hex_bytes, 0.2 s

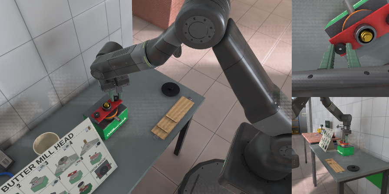R -104 723 573, -1 100 0, -91 -1 -41, 23. Base. Camera 868, 2 78 62, 100 -3 0

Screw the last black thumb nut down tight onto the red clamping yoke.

8008008008008027F8B3E800800800
